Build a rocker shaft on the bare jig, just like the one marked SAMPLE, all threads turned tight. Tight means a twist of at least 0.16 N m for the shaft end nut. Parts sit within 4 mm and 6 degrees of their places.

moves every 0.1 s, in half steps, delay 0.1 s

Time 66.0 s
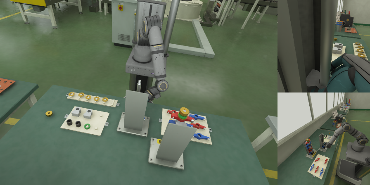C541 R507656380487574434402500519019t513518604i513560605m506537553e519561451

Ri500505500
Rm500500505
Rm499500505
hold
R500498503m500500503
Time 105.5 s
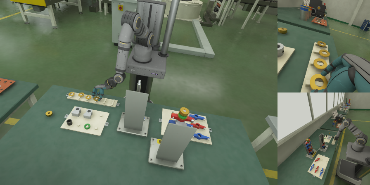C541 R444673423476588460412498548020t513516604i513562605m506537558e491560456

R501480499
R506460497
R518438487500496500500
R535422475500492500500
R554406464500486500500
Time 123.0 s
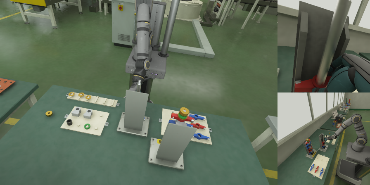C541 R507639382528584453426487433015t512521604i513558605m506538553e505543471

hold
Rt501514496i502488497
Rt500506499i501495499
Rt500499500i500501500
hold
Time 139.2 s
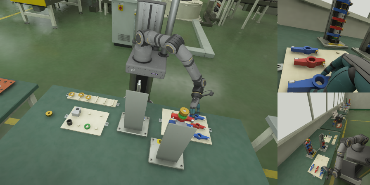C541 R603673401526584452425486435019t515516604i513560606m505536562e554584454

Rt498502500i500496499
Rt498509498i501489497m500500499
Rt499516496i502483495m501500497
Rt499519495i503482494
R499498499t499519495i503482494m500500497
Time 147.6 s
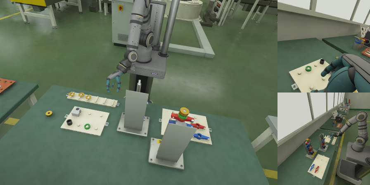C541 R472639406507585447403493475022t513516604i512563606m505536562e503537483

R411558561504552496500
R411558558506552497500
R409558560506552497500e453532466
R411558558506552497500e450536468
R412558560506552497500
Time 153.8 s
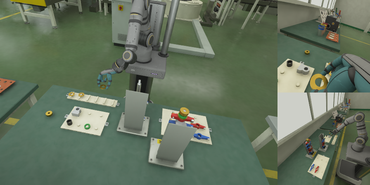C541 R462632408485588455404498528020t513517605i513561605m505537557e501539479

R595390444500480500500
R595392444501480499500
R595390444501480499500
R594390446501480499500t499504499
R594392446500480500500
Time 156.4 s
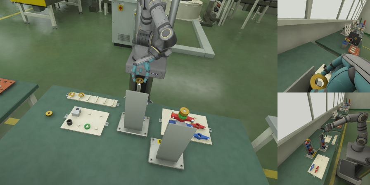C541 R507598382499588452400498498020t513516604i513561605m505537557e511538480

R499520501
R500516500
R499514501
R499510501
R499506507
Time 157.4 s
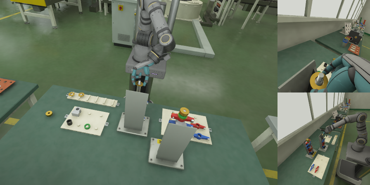C541 R507604383499588452400498498019t513517604i513559605m505537557e510538478

R497550497t500504500i500498500
R499578499t499500500i499502500m500500505
R500600500i499503501
R500602500m500500504
R500590500
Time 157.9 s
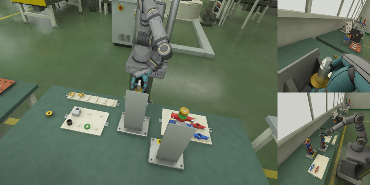C541 R507616382499588453400498498017t513519604i513560605m506537561e509541474

R499560501
R499534501
hold
hold
hold
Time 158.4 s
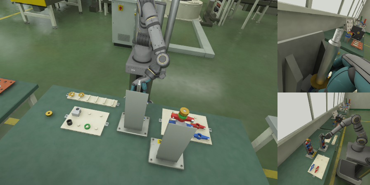C541 R507626382499588452400498498019t512518604i513561606m506537562e508544469

hold
Rt500493500i500506499
Rt500491500i500508499
Rt500491500i500509499
Rt500493500i500505500
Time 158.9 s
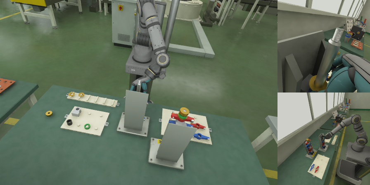C541 R507626382499588452400498498027t513513604i513567605m506537562e508544469

R499498499i500500501
hold
Rt500504500i500497500
Rt500514499i501490499m500500499
Rt501522497i502482497m500500497
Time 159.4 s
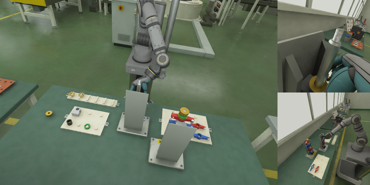C541 R507626382499588452400498498030t513510604i513567605m506537562e508544469

Rt500499500i500502500m500500501
hold
Rt499488501i499512501
Rt499494500i499505500
Rt500498500i500501500
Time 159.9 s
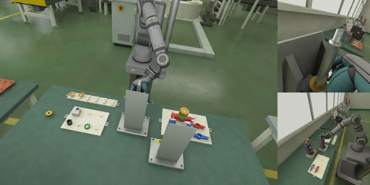C541 R507626382499588452400498498029t513511604i513568605m506537563e508544469

R499500501t500503500i500499500
R497496517t500504500i500498500
R496492538t501511499i501490499m500500498
R477496558t500501500i500498500m500499500
R449506570500498500500
R413524561m500500501
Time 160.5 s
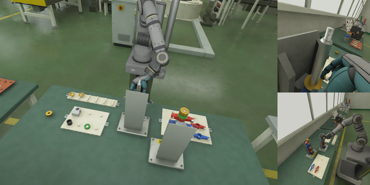C541 R507625385499588452400498498021t513517604i513563605m506537562e509542472

R385542542
R366554515500496500500
R357560496
R355562483501496499500
R355564477503496500500
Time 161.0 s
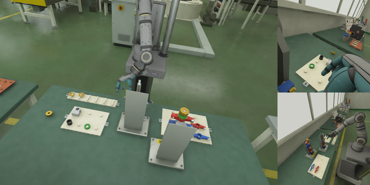C541 R486632393500588452400498496025t513514604i513565605m506537563e505540477

R354564473501496501500
R354564473501494501500
R354562473
R354562473499496501500
R352562472499496501500e424570463
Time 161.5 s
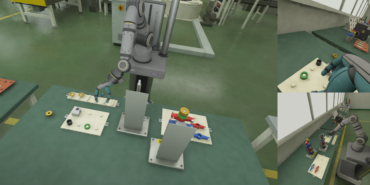C541 R462643389502588453400498493025t513514604i513565605m506537563e494548468

R354564470499496501500e424578466
R355562472499496501500
R358562472499496501500
R374554475499496501500
R394544478
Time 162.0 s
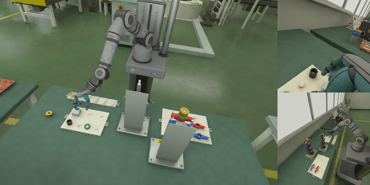C541 R432656384503588453400498490025t513514604i513565605m506537563e480562461

R426528484
R457516489499498501500
R481506493
hold
hold
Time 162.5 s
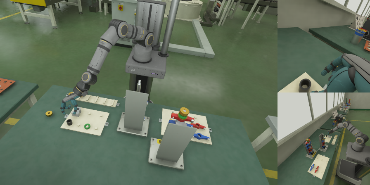C541 R418663381504588453401498489025t513514604i513565605m506537563e475573459

hold
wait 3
R503498500
hold
hold
hold
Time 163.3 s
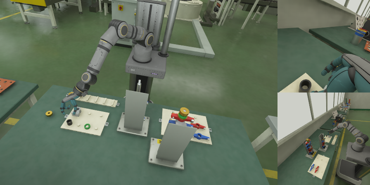C541 R418662381503588453401498489025t513514604i513565605m506537563e475573459

R500500500
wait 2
R500510486
R501520473
R501534462501500499500
R502542460
R501546470
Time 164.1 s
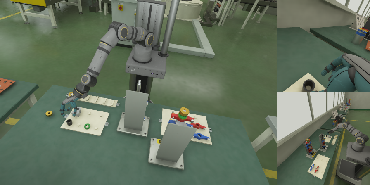C541 R418665378504588453401498489025t513514604i513565605m506537563e475576457

R501544482
R500534492
hold
hold
hold
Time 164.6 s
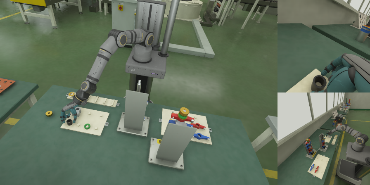C541 R418672374504589454401499489025t513514604i513565605m506537563e474584454

hold
Rt500503500i500498500
R500498500t500505500i500492500
Ri500490500
Rt500504500i500495500
R500498500t500504500i500496500
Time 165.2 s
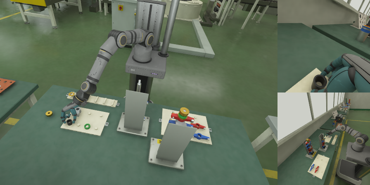C541 R418673374504588454401499489020t513517604i513561605m506537563e474585454

hold
Rt500504500
Rt500502499i500497499
Rt500507499i501492498m500500498
Rt501512497i502487496m500500497
Rt501513497i502487496
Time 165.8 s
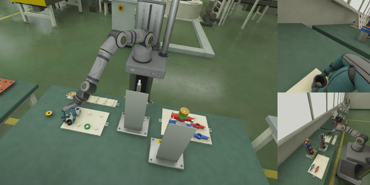C541 R418672374504588454401499489014t513520604i513556605m506537563e474585454

Rt501514496i502487496m500500497
hold
Rt501513497m500500497
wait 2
Rm500500497
hold
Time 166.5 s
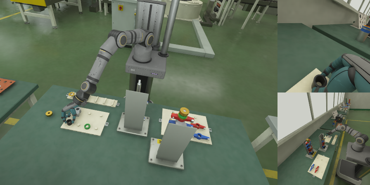C541 R418672374504588454401499489012t513521604i513555605m506537557e474585454

hold
Rm500501498
R500496500
R501480501
R507460501
R524438504
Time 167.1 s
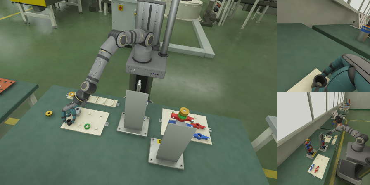C541 R418672374504588454401499489013t513521604i513555605m506538553e474584454

R547424506500502500500
R574410507
R594398510500504500500
R606392511
R611390512
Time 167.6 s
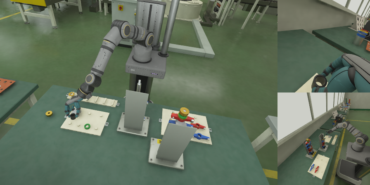C541 R427658374503588453401498490013t513521604i513555605m506538553e479570457

R613390512501502499500
R613390512501504499500
R615388511
R613388512
R613388512503502500500
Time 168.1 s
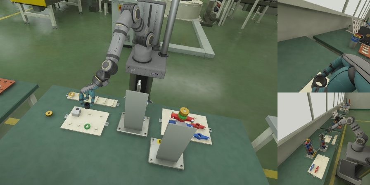C541 R448637376502588453400498492013t513521604i513555605m506538553e490552465

R613388512503502500500
R613390512501504499500
R615390511
R612388511500504500500
R612388511
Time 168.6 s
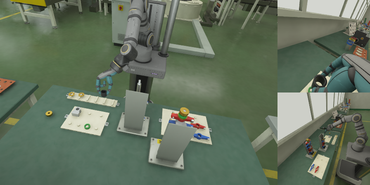C541 R467618378501588453400498494013t513521604i513555605m506538553e501541475

R613388509
R615390511501502499500
R620404510501504499500
R622424512
R608464509
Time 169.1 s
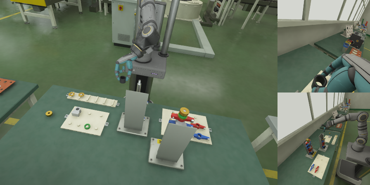C541 R488597380500588453400498496013t513521604i513555605m506538553e509537482

R586498508
R554514505
R528514502
hold
Rt502513497
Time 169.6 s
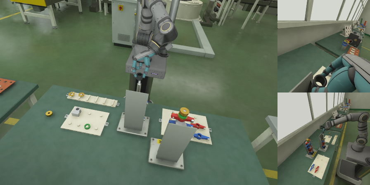C541 R506592382500588453400498497013t513521604i513555605m506538553e512537481

hold
R499500501500502500500
hold
hold
hold
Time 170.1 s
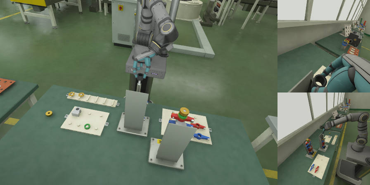C541 R507592382500588453400498497013t513521604i513555605m506538553e512537481

R499500499
hold
R499506499
R499520499503500500500
R499534499
R499546499
R499556499
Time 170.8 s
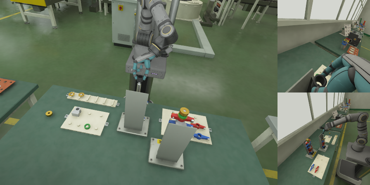C541 R507596382499589454400498498013t514521604i513555605m506538553e512537480

R497566500
R499582499
R497602500
R499612499
R497606500
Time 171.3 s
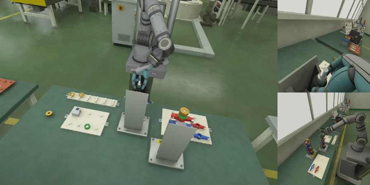C541 R507608382499589454400498498013t513521604i513555605m506538553e511539476

R500580500
R499548501
hold
hold
hold
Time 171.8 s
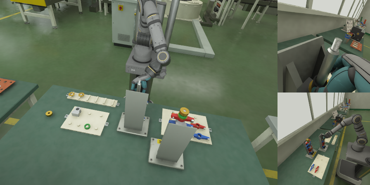C541 R507623382499589454400498498013t513521604i513554605m506538553e510543470

hold
Rt501510498i501491498
Rt500504499i500497499
Rt500499500i500501500
Rt500498500
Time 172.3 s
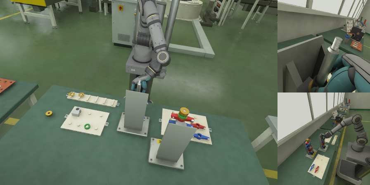C541 R507623382499589454400498498014t513521604i513556605m506538553e510543470

R499500499t500498500i500501500
Rt500498500i500502500
Rt500495500i500506500m500500501
Rt500496500m500499505
Rm500498506
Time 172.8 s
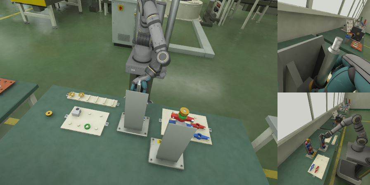C541 R507623382499589454400498498020t513516604i513560605m506538553e510543470

Ri500502500m500499506
R499498504m500500505
R499494521i500501500
R495492543
R476498566500504500500
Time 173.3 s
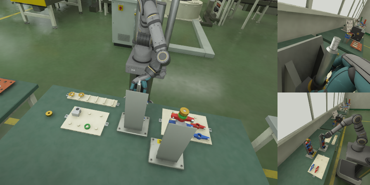C541 R507623383499589454400498498023t513515604i513563605m506537562e510542470

R453508580500508500500
R422526581500514500500
R401542577500518500500
R385554570500520500500
R378560566500522500500
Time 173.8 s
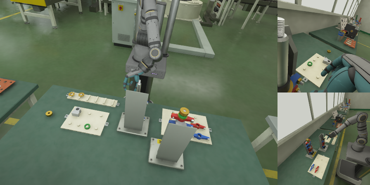C541 R495626397496588454400498504023t513515604i513563605m506537562e510538480

R377562565500522500500
R377562565500522500500
R377562565500522500500
R378562566500522500500
R378562566500522500500e450520480
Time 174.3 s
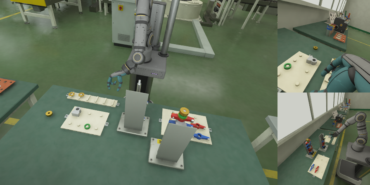C541 R472638410490588454402498518023t513515604i513563605m506537562e506538479

R378562566500522500500
R377562565500522500500
R378562563500522500500
R378562563500522500500
R378562563500522500500
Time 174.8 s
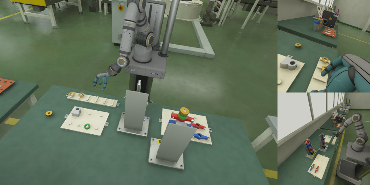C541 R448650422484588456405499532023t513515604i513563605m506537562e496543475

R380560564500522500500
R385558562500520500500
R401550554501518501500
R420540543501514501500
R448526528
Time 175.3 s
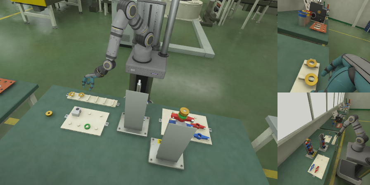C541 R428660432479588459410499544023t513515604i513563605m506537562e484551471

hold
hold
hold
hold
R493508487499502501500t500497500i500503500
R484518476t500496500i500504500
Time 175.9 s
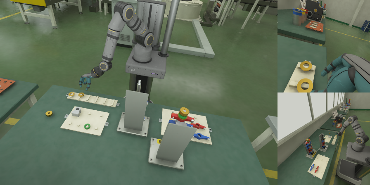C541 R422663436477589460412498547023t513515604i513563605m506537562e480554470

R480532466i500504500
R477540466
R483546475
R490544485
R496534493
